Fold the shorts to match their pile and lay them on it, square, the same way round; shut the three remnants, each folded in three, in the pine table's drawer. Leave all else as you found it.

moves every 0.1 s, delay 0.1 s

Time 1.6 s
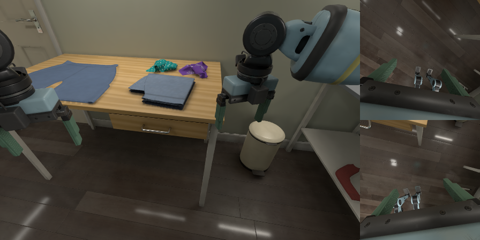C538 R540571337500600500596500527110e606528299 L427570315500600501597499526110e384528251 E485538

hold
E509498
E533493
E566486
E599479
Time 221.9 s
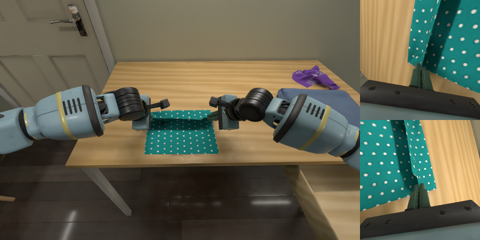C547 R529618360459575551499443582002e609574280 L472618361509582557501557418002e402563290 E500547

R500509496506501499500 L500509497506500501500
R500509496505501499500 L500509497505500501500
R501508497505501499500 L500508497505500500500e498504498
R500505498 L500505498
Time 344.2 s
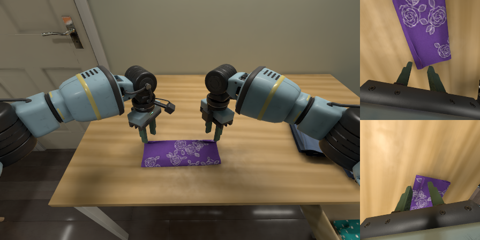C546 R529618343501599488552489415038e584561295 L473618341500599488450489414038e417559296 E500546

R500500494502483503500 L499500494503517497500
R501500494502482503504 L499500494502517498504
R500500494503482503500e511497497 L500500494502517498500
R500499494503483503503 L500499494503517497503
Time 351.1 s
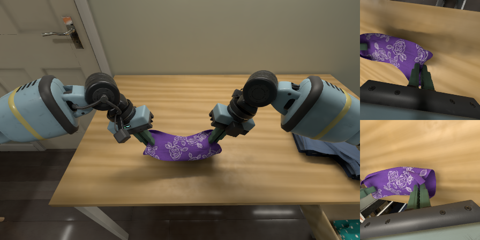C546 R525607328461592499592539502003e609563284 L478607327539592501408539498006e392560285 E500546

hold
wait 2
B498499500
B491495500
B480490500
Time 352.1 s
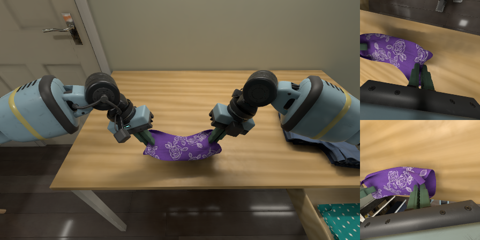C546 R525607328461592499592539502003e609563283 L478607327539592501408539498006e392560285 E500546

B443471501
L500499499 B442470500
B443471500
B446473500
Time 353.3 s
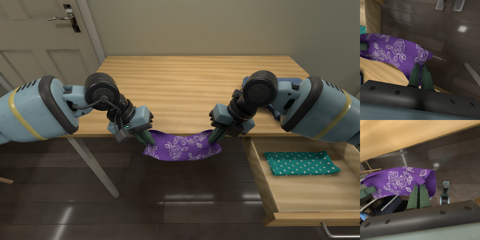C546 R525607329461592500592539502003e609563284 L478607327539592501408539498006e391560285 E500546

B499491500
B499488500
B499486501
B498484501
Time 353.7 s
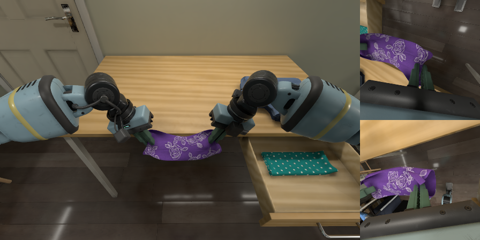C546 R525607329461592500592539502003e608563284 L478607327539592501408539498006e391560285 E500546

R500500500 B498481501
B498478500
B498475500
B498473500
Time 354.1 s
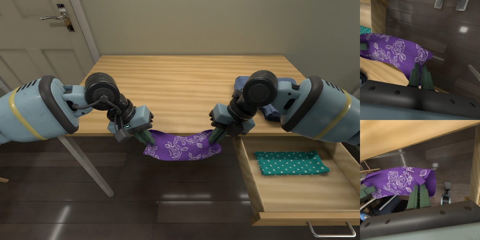C546 R525607328461592499592539502003e608563284 L478607327539592501408539498006e390560285 E500546

B497471501
B497469501
B497468501
B497466501
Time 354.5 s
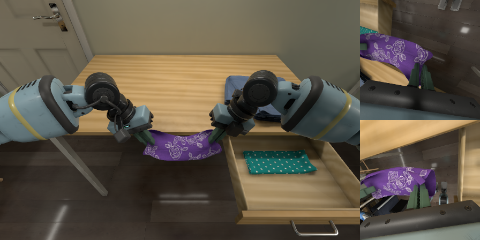C546 R525607328461592499592539502003e607563284 L478607327539592501408539498006e390560285 E500546

B497464501
B497463501
B497462500
B497461500
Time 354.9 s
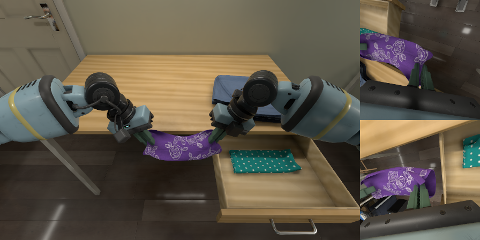C546 R525607328461592499592539502003e607563284 L478607327539592501408539498006e389560285 E500546

B497461501
B497460501
B497460501
B496460501
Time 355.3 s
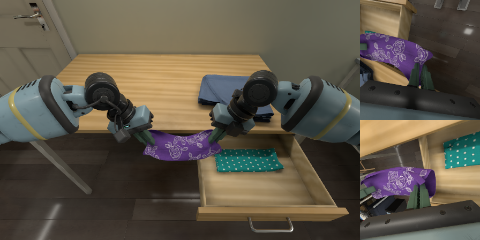C546 R525607328461592499592539502003e609563284 L478607327539592501408539498006e391560285 E500546

B496460501
B497460501
B497461501
B497462501
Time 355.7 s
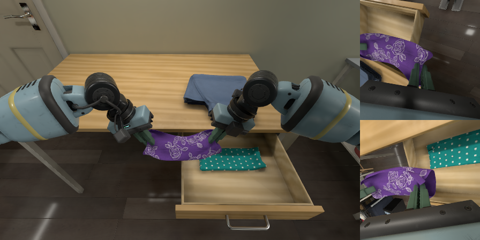C546 R525607328461592500592539502003e607563284 L478607327539592501408539498006e389560285 E500546

B497463500
B497464500
B497465501
B497467501
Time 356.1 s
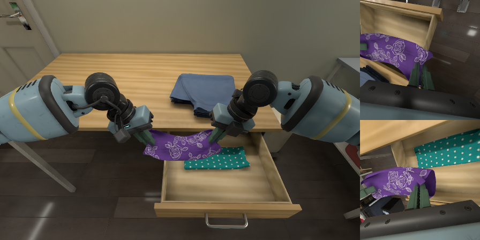C546 R525607328461592499592539502003e607563284 L478607327539592501408539498006e390560285 E500546

B497469501
B498471501
B498473501
B498475500
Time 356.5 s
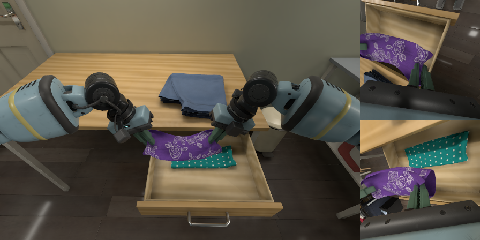C546 R525607328461592499592539502003e607563284 L478607327539592501408539498006e390560285 E500546

B498478500
B498480500
B498483501
B499486500
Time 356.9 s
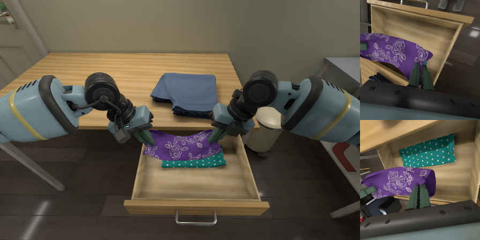C546 R525607328461592499592539502003e609563284 L478607327539592501408539498006e391560285 E500546

B499488500
B500491500
B500494501
hold
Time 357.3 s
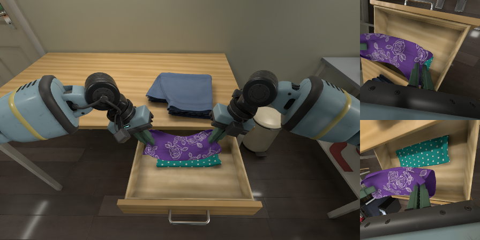C546 R525607328461592499592539502003e608563284 L478607327539592501408539498006e391560285 E500546

hold
R501502498 L500502499
R507515491500501497500 L506515493500501503500
R514529484500502494500 L513530487500502506500
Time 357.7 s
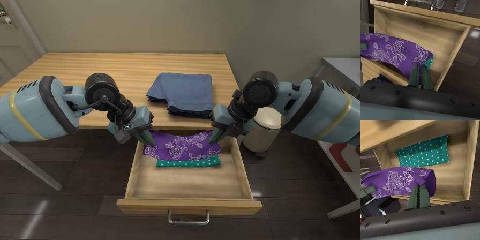C546 R526608328462592500592538502003e609564283 L478608327539592501408539498006e392560285 E500546

R517536480500503493500 L517537484500503507500
R516537480500502493500 L515537484500502507500
R511536482499501492500 L508536484500501507500
R504536485499501491500 L502535485500500508500
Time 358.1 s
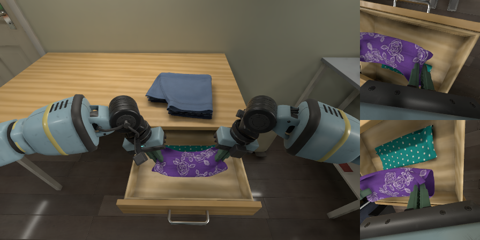C546 R532623320471596501596529499003e613568279 L485623320529596500404529501006e398566288 E500546

R501536486500500490500e492509503 L498536486500500509500
R502535487500500491500 L497535488500500510500
R502530491500500492500 L498531491500500508500
R503526495500500493500 L497526495500500506500e510506502
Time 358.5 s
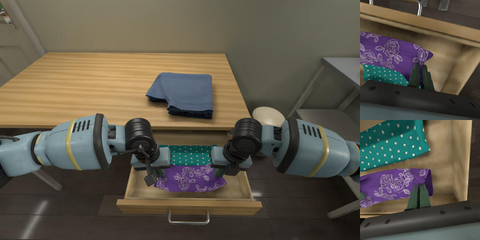C546 R532638314483599500599517499003e611573279 L485638314516599499401516501006e403571288 E500546

R503523498500500494500 L496523498500500505500
R503522498500500495500 L496521499500500505500
R503514499 L497514499500500504500
hold
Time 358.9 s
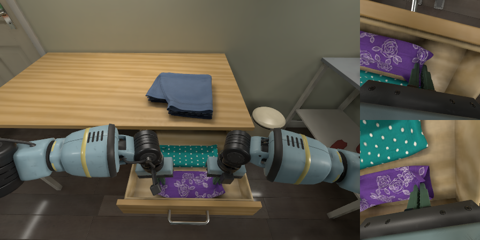C546 R532648312490600500600510499003e607577280 L485648313510599499401510502006e407575289 E500546

R503500501
hold
R503500501500501498500 L497501501
R503503501500501497500 L496504501500500503500
R504506501500500495500 L496508501500500505500
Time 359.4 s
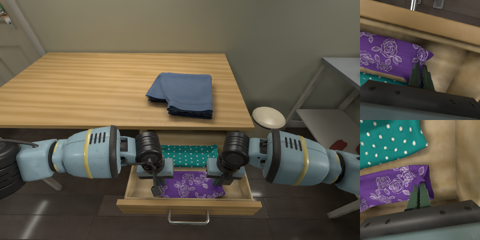C546 R532648312491600500600509499003e606578280 L484648313509600500400509502006e408576289 E500546

R504508501500500494500 L496510501500499506500
R504507501500500494500 L495510501500499505500
R504505501 L495507501500500504500
hold
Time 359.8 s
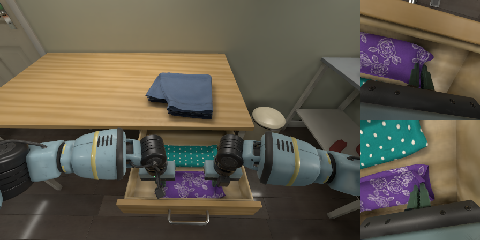C546 R532651312496600500600504499003e603579281 L484652313504600500400504502006e411577289 E500546

hold
hold
R507499501500501498510 L493501501500499502505
R509499501500501498520 L491501501500499502517
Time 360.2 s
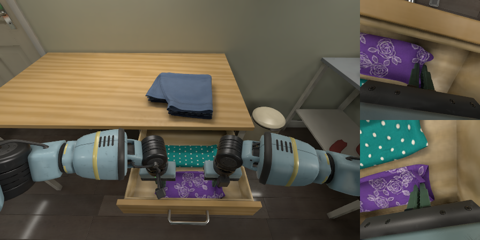C546 R533652312497600500600503499008e603579281 L484652313503600500400503502006e412577290 E500546

R507499501500500498500 L492500500
R506499500500500499511 L494499500500500501511
R506499500500500499500 L494499500
R506499500500500499512 L494499500500500501512
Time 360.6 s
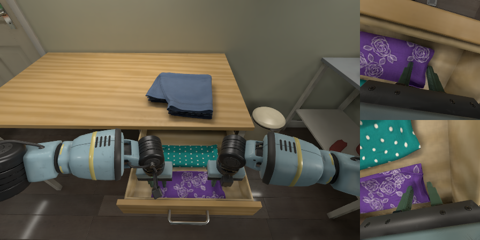C546 R536651312499600500600501498034e605578280 L480652313501600500400501501034e409576289 E500546

R506499500 L494499500
R506499500 L494499500
R504496500 L496495500
R502493500 L498491500
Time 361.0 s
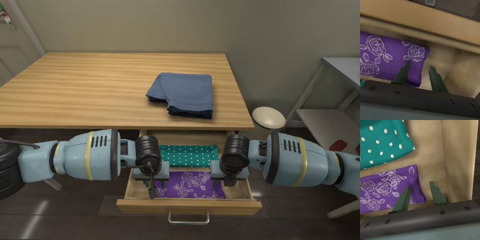C546 R539651312500600500600500498046e606578280 L478652313500600500400500501046e408576289 E500546

R501492500 L499489501
R501493500e501493503 L499491501
R501495500e501494502 L499494500
hold
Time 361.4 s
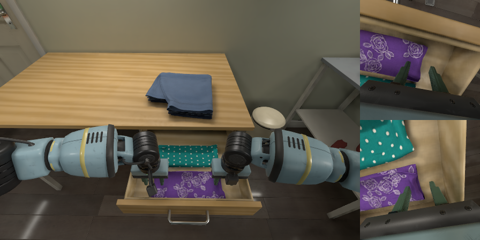C546 R539648312500600501600500498046e608575280 L478648313500600500400500501046e406574289 E500546

hold
hold
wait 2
R500490500 L500490500
R500481500 L500481500
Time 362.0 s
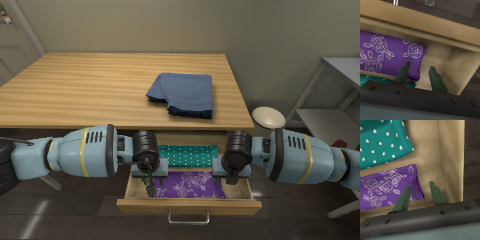C546 R539647312500600500600500498046e608575280 L478647313500600500400500501046e406573289 E500546

R501476500 L499476501
R501477499 L499477500
R501476500 L499477500
R501476500 L498476500
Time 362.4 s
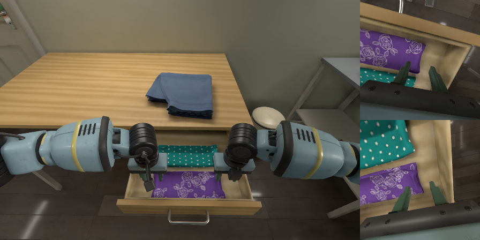C546 R540637312500600501600500498046e610571280 L477637313500600500400500501046e404569290 E500546

R505470501 L489470500e488481500
R508463500 L480463500499500500500
R510459500e509477500 L476459501
R510460499 L476460500
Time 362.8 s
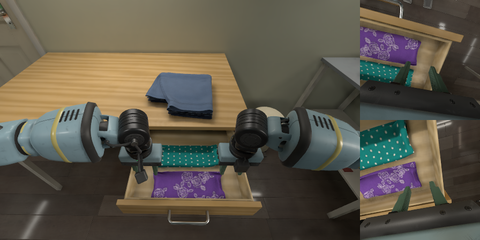C546 R542623312500600501600500498046e613563280 L471623313500600500400500501046e397560289 E500546

R510460499 L476460500
R510459500 L475459500
R510460500 L475459501
R509462500 L477462501
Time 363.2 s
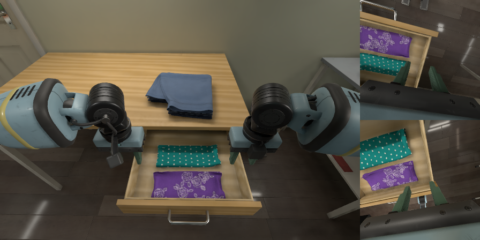C546 R546606312500600501600500498046e617555279 L461606314500600500400500501046e388551284 E500546

R506476500 L486477500
L495492500
hold
hold
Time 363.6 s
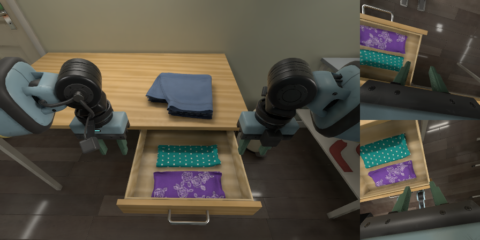C546 R549597312500600501600500498046e618553279 L456598314500600500400500501046e385548282 E500546

hold
hold
E506498
E526490
E555478
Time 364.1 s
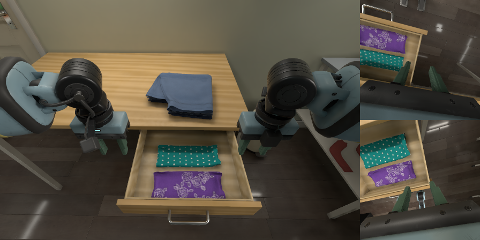C546 R549598312500600500600500497046e618553277 L457598314500600500400500503046e386548284 E501546

E588464
E618452
E641442
E653437
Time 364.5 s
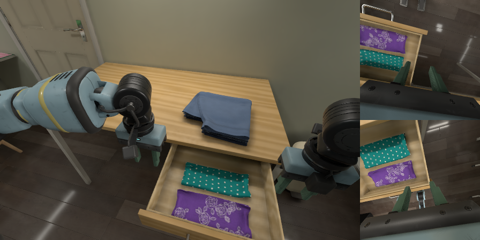C539 R571600292500600500595500468046e627555239 L484600322500600500405500532046e407551314 E518539

E656436
E647440
E629447
E602458
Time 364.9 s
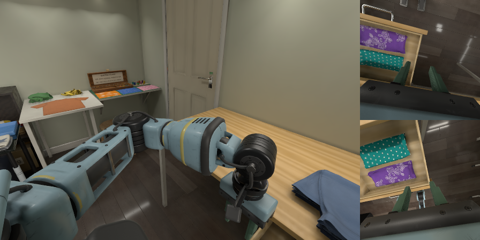C524 R595606235500600500556500417046e607561159 L543606312500600500444500583046e478557352 E556523

E569472
hold
hold
hold
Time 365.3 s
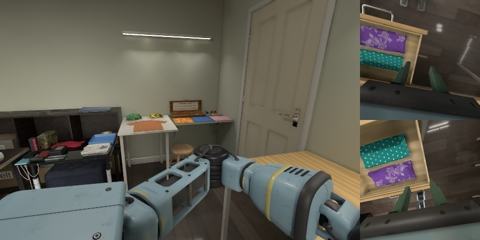C515 R592609201500600500523500403046e576565126 L570609291500600500477500597046e523560352 E576515

hold
hold
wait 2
B501500502
B503502507
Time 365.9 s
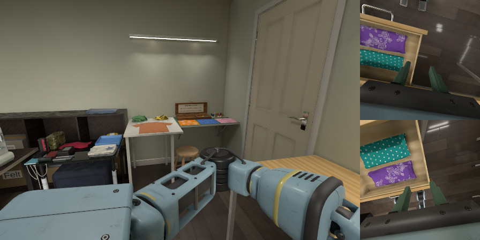C515 R591609199501600500521500402046e575565124 L571609290500600500479500598046e525560351 E577514

B506506515
B509510523
R500500502 B512514531
B515517538
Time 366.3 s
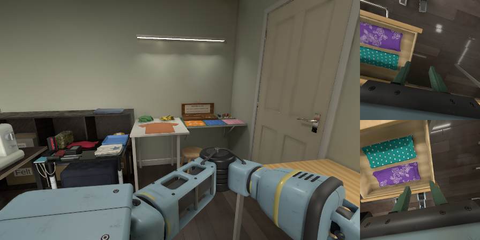C515 R591610199501600500521500402046e573565123 L571609290500600500479500598046e526560350 E577514

B517519545
B520522552
B522525558
B524528564
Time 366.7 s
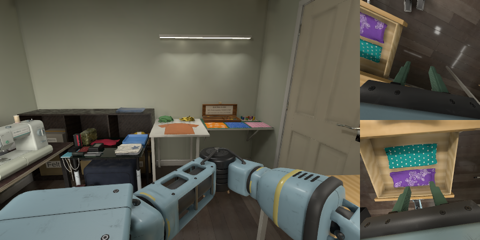C515 R591610200500600500521500402046e574565125 L571609290500600500479500598046e525560352 E577514

B525530569
B527532573
B528533577
B530535580
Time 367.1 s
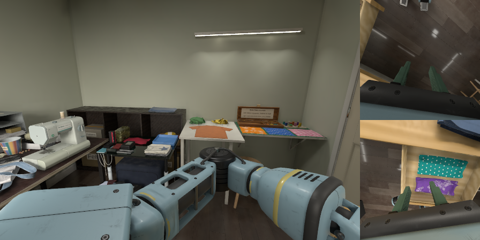C515 R591610199500600500521500402046e570565120 L571609290500600500479500598046e527560348 E577514

B530536582
B531537583
B531537584
B531537585
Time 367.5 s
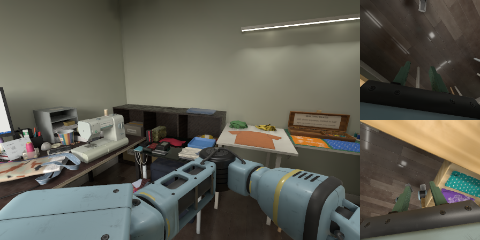C515 R591610199500600500521500402046e570565119 L571609290500600500479500598046e527560347 E577514

B530537584
B530536582
B529535579
B528533576
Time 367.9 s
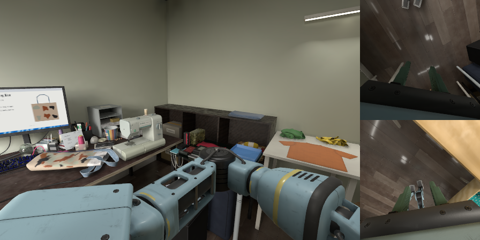C515 R591609199500600500521500402046e570565119 L571610290500600500479500598046e527560347 E577514

B527532573
B526530569
B524527564
B522525559
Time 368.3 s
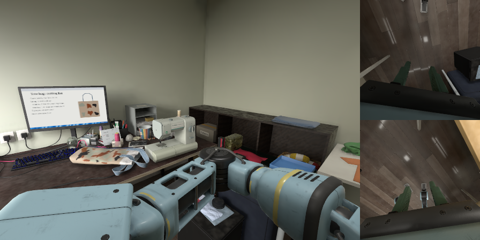C515 R591609199500600500521500402046e571565120 L571610290500600500479500598046e527560348 E577514

B519522552
B517519545
B515516538
B512513531
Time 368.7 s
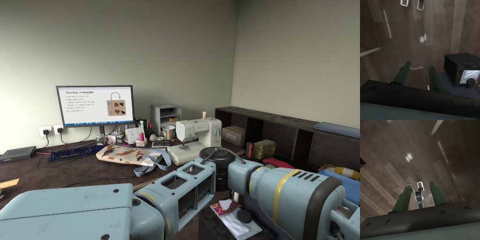C515 R591609199500600500521500402046e572565122 L571610290500600500479500598046e526560349 E577514

B509510524
B506506515
B503503507
B503501502
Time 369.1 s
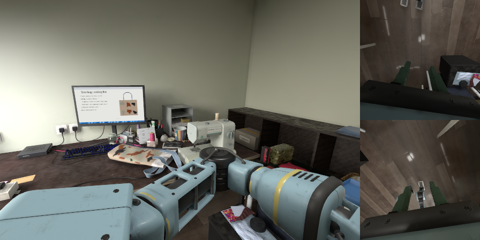C515 R591609199500600500521500402046e574565124 L571610290500600500479500598046e525560351 E577514

B506499501
B513498503
B519498504
B526498505
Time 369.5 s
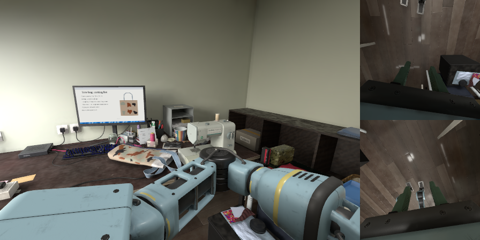C515 R591609199501600500521500402046e574565124 L572609290500600500479500598046e525560351 E577514

B531498506
B537497508
B541496509
B546496510
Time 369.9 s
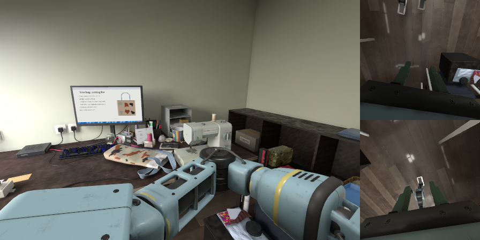C515 R591609199501600500521500402046e572565124 L572609290500600500479500598046e524560351 E577514

B551496511
B556495512
B560495512
B563494513
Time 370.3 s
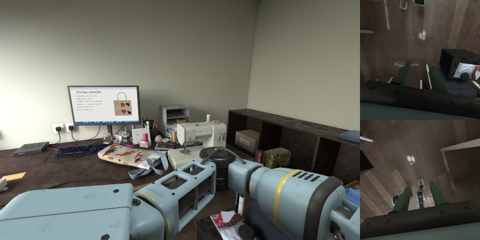C515 R591609199501600500521500402046e575565124 L572609290500600500479500598046e525560351 E577514

B565494514
B568494514
B571494514
B573494515
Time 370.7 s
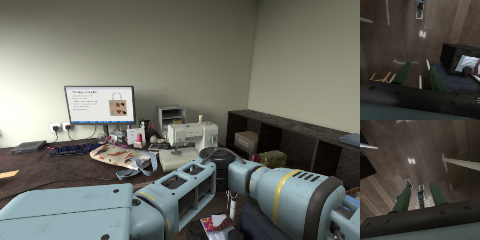C515 R591609199501600500521500402046e570565124 L572609290500600500479500598046e522560351 E577514

B574494516
B574494516
B574494516
B574494515
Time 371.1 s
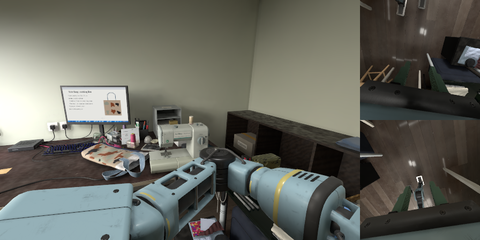C515 R591609199500600500521500402046e574565125 L571609290500600500479500598046e525560351 E577514

B573494515
B572494515
B570494515
B567494514
